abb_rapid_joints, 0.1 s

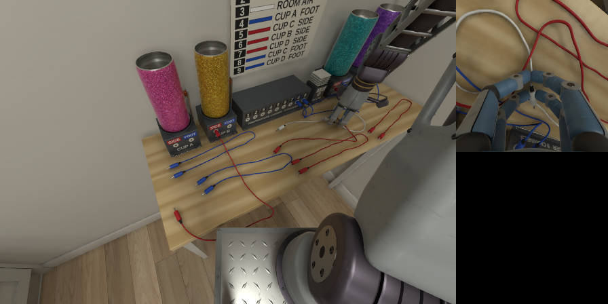R joints 25 32 110 0 38 -171, 776 -222 27, 0 0 -100, -83 56 0, 0, tips 19 -8 145, 18 5 144, -18 11 146, -18 -11 146. Torso joints 353. Base. Head 0 55. Camera 304 190 493, 58 0 -82, 0 -100 0
MoveAbsJ [25.2,32.3,109.7,0.4,38.1,-171.3], vmax, fine, tool0;
g_MoveTo 0.0;
Set_thumb [18.7,-7.5,144.8];
Set_index [18.4,4.5,143.7];
Set_middle [-18.4,11.2,145.9];
Set_ring [-18.4,-10.7,146.0];
Set_torso [352.6];
Set_base [0.0,0.0,0.0];
Set_head [0.0,54.8];

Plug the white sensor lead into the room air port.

MoveAbsJ [24.9,30.8,109.2,-0.5,39.5,-168.7], vmax, fine, tool0;
Set_thumb [18.7,7.7,136.0];
Set_index [18.4,-15.5,131.8];
Set_middle [-18.4,-16.8,130.5];
Set_ring [-18.4,17.3,130.5];
Set_base [0.1,0.0,0.0];
